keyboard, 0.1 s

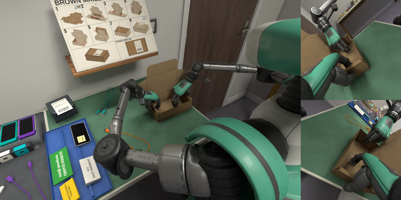R 172 631 733, 9 99 6, -87 10 -48, 65, tips 15 6 124, 23 85 125, 6 88 125, -10 40 66, -21 39 60. L 5 610 647, 6 100 3, -88 7 -48, 3, tips 16 -37 123, 23 -56 124, 8 -56 123, -10 -43 58, -21 -41 53. Base. Camera 1502, -1 64 77, 100 2 0

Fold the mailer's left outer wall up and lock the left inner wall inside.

R> z4 L> a1 s1 i1 l2 x3 ring 0 -1 -1
